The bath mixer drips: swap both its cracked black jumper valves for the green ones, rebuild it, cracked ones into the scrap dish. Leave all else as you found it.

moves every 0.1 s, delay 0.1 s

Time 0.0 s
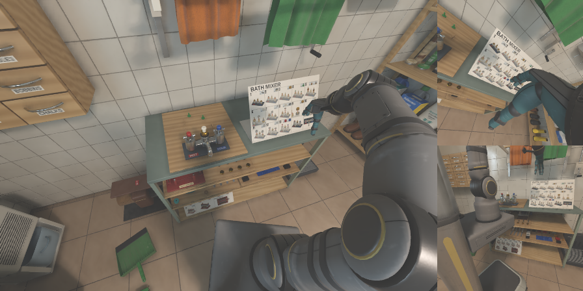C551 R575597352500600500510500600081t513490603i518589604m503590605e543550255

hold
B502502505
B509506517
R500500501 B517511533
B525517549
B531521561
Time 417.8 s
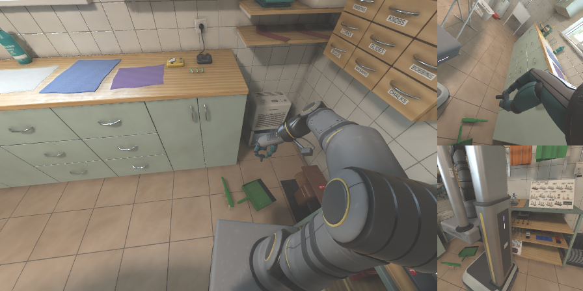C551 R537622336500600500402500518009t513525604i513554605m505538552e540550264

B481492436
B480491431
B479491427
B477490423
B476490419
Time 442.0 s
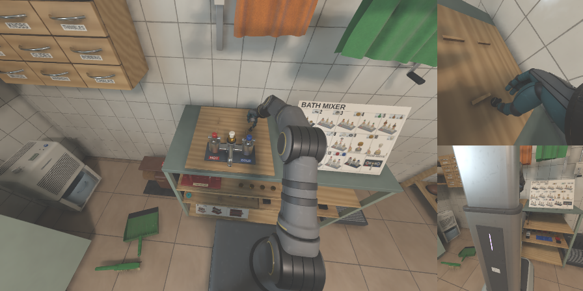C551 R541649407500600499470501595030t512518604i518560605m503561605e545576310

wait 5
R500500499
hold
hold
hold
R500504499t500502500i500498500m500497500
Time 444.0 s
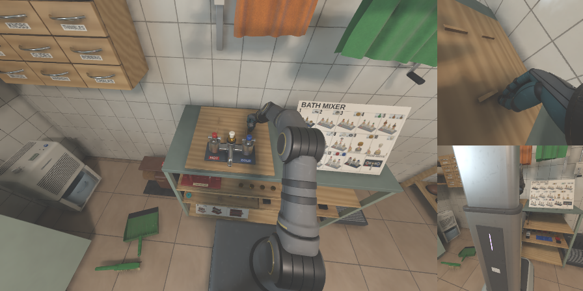C551 R541656407500600500471500596006t513528604i518547606m503547605e546578311

Rt500504500m500496500
Rt500502499i500498499m500499499
R501499500t500505498i499497498m501498498
R500493499500499500500t501509496i499495497m501497497
R499485498500497500500t500507498i500499499m501497499
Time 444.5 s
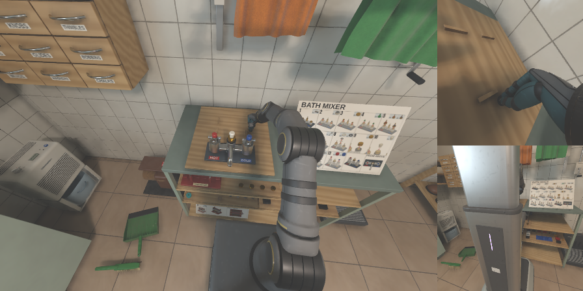C551 R541656407500600500471500596000t513531604i517540605m503545605e546578311

R495473494500492500500t500508498m500495498
R490463489500487500500m500494498
R484455479500483500500t501507498i500499499
R481452469500480500500
R481453460500478500500t501508497i500498499
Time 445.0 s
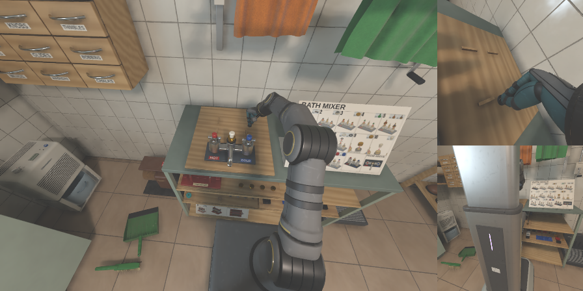C551 R537642401500600500455500589000t513532604i517538604m503545606e546572306

R484456453500477500500t501510497
R489460448499477500500i500498499
R493463444499477501500t501512496i499497498m501493497
R499468441499477501500
R503471439499477500500
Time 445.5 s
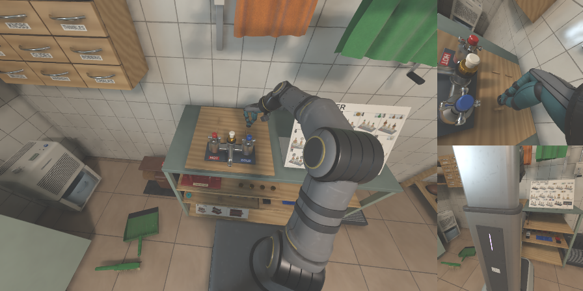C551 R531623380500600501427500568000t512531604i517538604m504544606e547559290

R507476438499477500500
R510480437498477500500
R512487436498477500500
R512494437498477500500
R510506446499480501500
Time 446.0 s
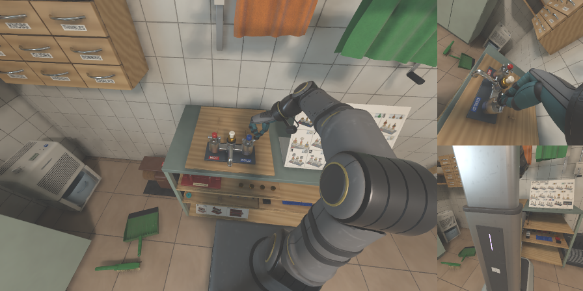C551 R534614352501600501408500539000t511531604i517535603m504545606e544551271

R508516459499483501500
R505521476499488500500
R503519489499493500500
R501513497499497500500
hold
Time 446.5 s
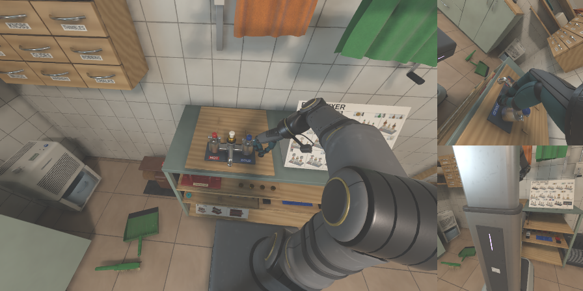C551 R536621338500600501402500519000t510531604i517535603m504545606e541550264

hold
hold
hold
R504502504t503511497
R509505509500501500500t503510497i501500500m500493497
R516511515500502500500t503509497i501501500
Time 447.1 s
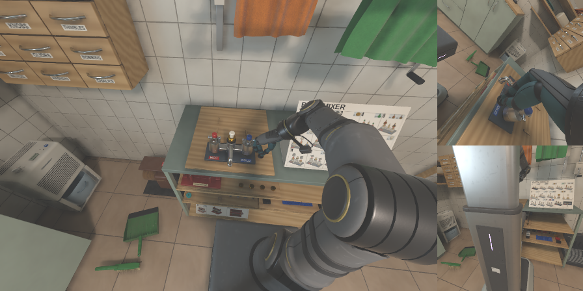C550 R537622338500600500402500519000t510531604i517535603m504545606e541550265

R522518520500504500500m500494497
R525530523500505500500t502509498i500501501
R526539524500505500500t502508498
R521545520500505500500i500501500
R516545515500505499500
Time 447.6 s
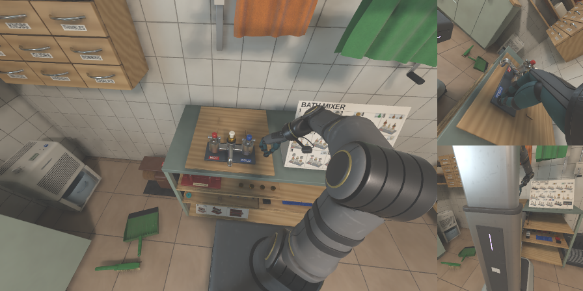C551 R547634347500600500403500525000t512531605i518538604m503545606e549553276

R510542510500505499500
R507538506501504499500t499506498
R504532503501503500500
R502526501501503500500
R501519500500502500500
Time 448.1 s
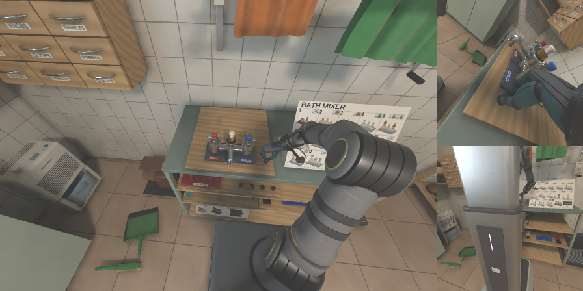C551 R550651351500600500405500531000t512532605i518539604m503544606e556558285

R500513500
R500507500
hold
hold
hold
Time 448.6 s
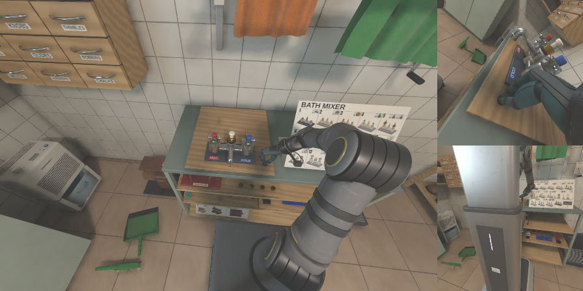C551 R550656351500600500405500532000t512531605i518539604m503544606e557560288

Rt500503499i500499500m500497499
Rt501500500i500499500m500499500
Rt500499500i500501500m500501500
Rt499498500i500503500m500502500
Rt499498500i500504500m500503500
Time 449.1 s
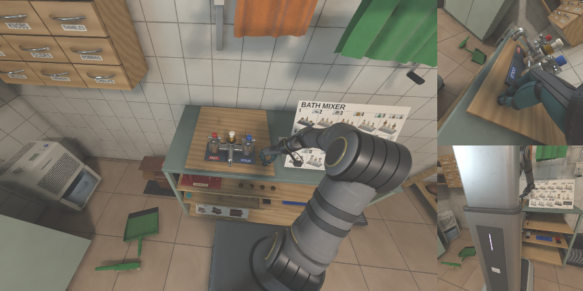C551 R550656351500600500405500532000t513530605i518538604m503545606e557560288

Rt500497500i501508502m500503500
Rt500492500i501517500m500510499
Rt500494500i501516501
Ri500512499m500506499
Rt500499500
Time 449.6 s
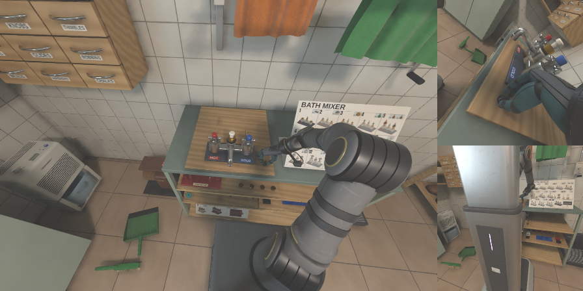C551 R550656351500600500405500532018t512523605i518552605m503555606e557560288

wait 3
Rt500501500
hold
hold
Rt500506500i500496501m500495500
R501500500500499500500
Rt500506500i500495500m500495500
R501500500500500500500t500506500i500493500m500495500
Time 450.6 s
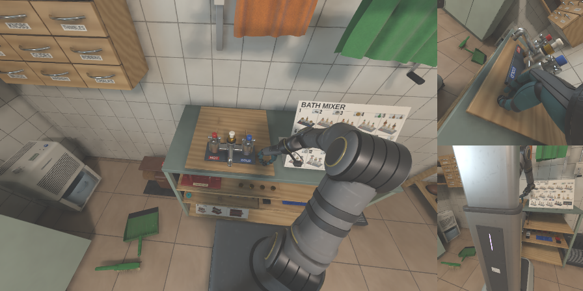C551 R550656351500600500405500532013t513527605i518553606m503552605e557560288

Rt500506500i500493500m500495500
R500500500500500500500t500506500i500493500m500495500
Rt500505499i500494499m500494499
R500500500500500500500t500505498i499496498m500499499
Rm501499499
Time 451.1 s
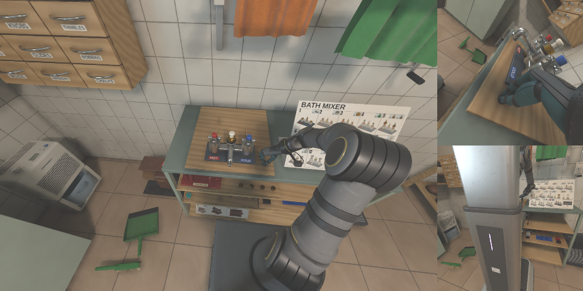C551 R551656351500600500405500532000t513533605i518545606m503546606e557560288

hold
hold
Rm500498499
hold
R500499501
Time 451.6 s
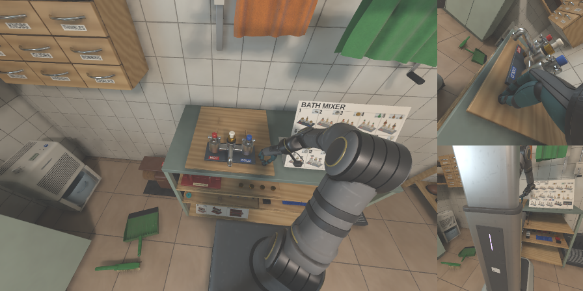C551 R551656351500600500405500532000t513534604i517544605m504548606e557560288

R500494501
R500486500
R499474498500498500500
R497463496500497500500
R493452493500495500500
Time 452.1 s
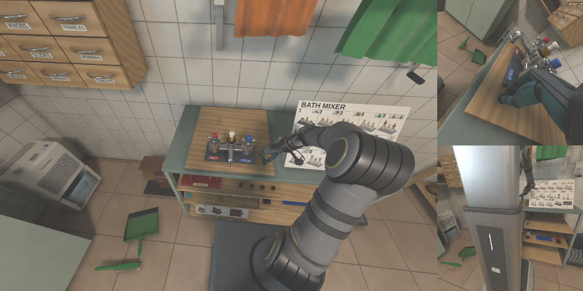C551 R550652350500600500405500531000t513534604i517544605m503548606e556559286

R488446489500494500500
R482445484500494500500
R477449479499494500500t501504498i500498499m500497498
R475458477499495501500t501505498
R476469478499495501500
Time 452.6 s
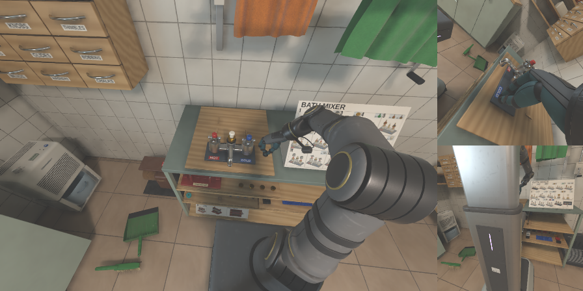C551 R544629345501600501403501523000t513534604i517544605m503547605e547552273

R482484483
R487495488
Rt500504499
R497501498500499500500t500503500m501498500
hold
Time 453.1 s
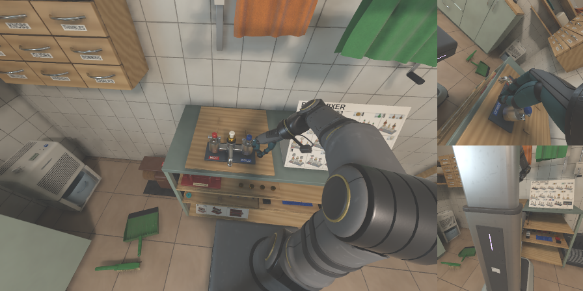C551 R536621338500600500402500519000t513534604i518544605m503547605e541550265

Ri500499500m500498499
Rt500504499
hold
hold
B500499500
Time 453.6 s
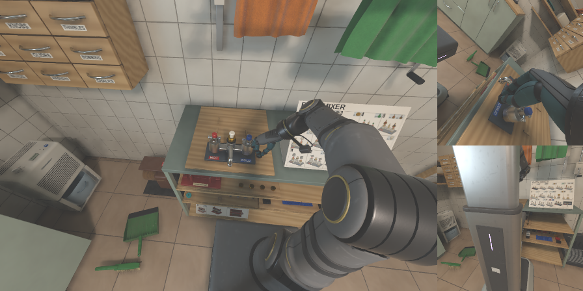C551 R536622338500600500402500518000t513534605i518544605m503547605e541550265

B501494500
B502487500
B503479500
B504472500
B505465500
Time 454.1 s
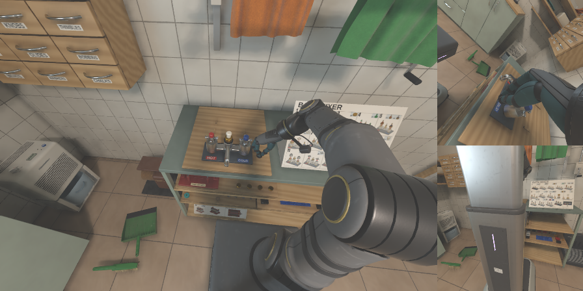C551 R536622338500600500402500518000t513534605i518544605m503547605e542550265

B506459500
B507453500
B507447500
B508442499
B509438499
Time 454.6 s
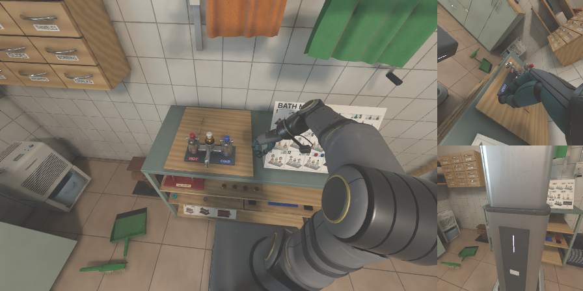C551 R536622338500600500402500518000t513534605i518544605m503547605e541550265

B509434500
B510431500
B510428500
B511426500
B511425500
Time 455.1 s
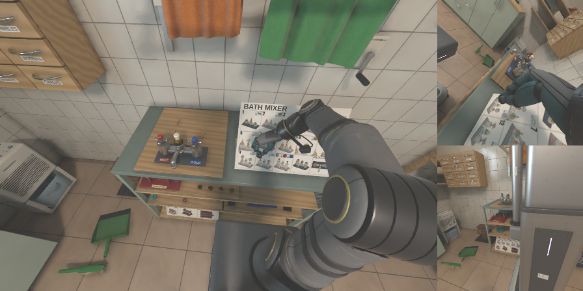C551 R536622338500600500402500518000t513534605i518544605m503547605e541550265

B511425499
B510425499
B510426500
B510428500
B510431500
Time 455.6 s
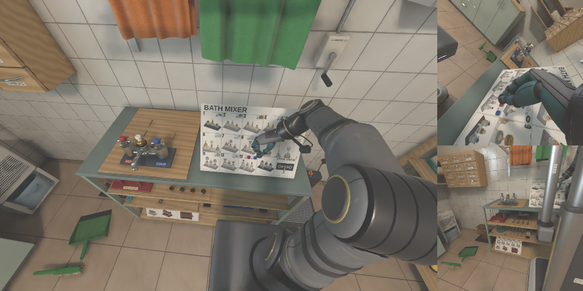C551 R536622338500600500402500518000t513534605i518544605m503547605e541550265

B509434500
B509437500
B508442500
B508447500
B507453499
